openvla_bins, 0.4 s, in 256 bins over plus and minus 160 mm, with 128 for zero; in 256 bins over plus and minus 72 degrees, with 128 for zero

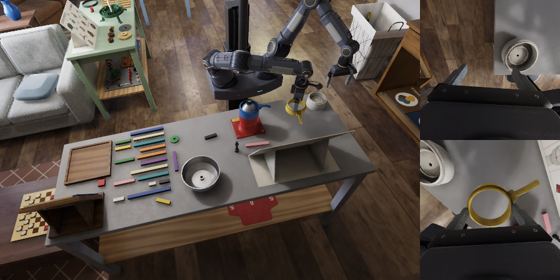R 477 -201 1412, 8 62 78, -35 75 -56, 100. L 728 -323 1473, 9 62 78, -99 14 0, 104. Base. Camera 1151, -8 -62 -78

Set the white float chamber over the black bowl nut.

92 108 93 130 145 149 209 66 154 138 126 115 111 240 128 128 128
